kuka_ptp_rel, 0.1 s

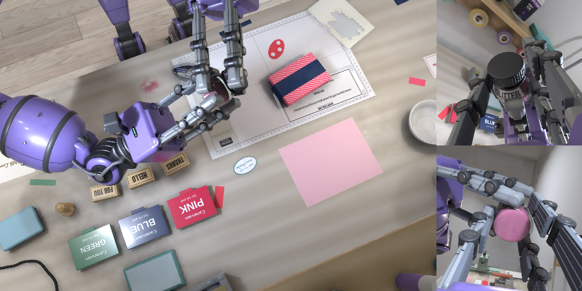R joints 106 70 -75 92 47 61 -130, 658 -2 1092, 0 83 56, 100 0 0, 38. L joints 104 64 -34 134 -147 83 121, 656 26 1111, 93 -31 -21, 0 -56 83, 45. Torso joints 247. Camera 880 -83 1651, -24 10 -97, 38 93 0

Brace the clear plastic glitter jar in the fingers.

R: GRIP(26.3)
L: GRIP(64.3)
